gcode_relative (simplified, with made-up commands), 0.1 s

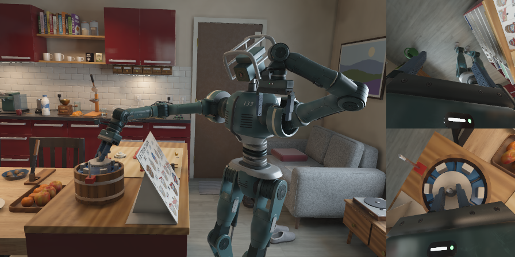R 711 -266 181, 53 7 -84, 14 -99 0, 27. L 323 339 424, 0 0 -100, 0 -100 0, 110. Base. Camera 1155 917 564, -62 -76 -20, -78 63 3

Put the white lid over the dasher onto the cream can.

T1 G91 G1 X0.3 Y0.1 Z-2.5 A0.0 B0.0 C0.0 S14.3
